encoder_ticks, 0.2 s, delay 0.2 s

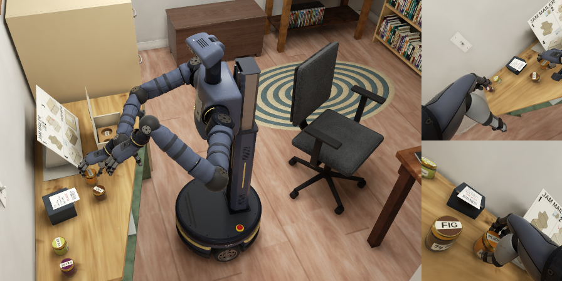R joints 74 -2 -88 70 19 -68 80, 658 133 65, 33 4 -94, 94 10 33, 51, tips 16 15 124, 21 80 125, 4 82 125, -13 74 121, -27 76 109. L joints 110 75 -70 104 86 -95 28, 481 402 370, 1 0 -100, -100 -2 -1, 96, tips 15 8 124, 21 -103 125, 4 -104 125, -12 -103 122, -28 -102 103. Torso joints 610. Base. Camera 412 1488 1513, -17 -70 -69, -98 22 1
2887,2020,1041,2844,2261,1272,2954,51,16,15,124,21,80,125,4,82,125,-13,74,121,-27,76,109,3305,2904,1255,3228,3026,968,2370,96,15,8,124,21,-103,125,4,-104,125,-12,-103,122,-28,-102,103,610,0,0,2048

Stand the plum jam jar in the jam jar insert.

2918,2126,1062,3159,2280,1067,2994,36,17,36,120,20,68,124,4,72,124,-13,73,121,-27,76,109,3196,2918,1202,3186,2899,1154,2386,96,15,9,124,21,-102,125,4,-102,125,-13,-103,122,-28,-102,103,610,0,0,2048
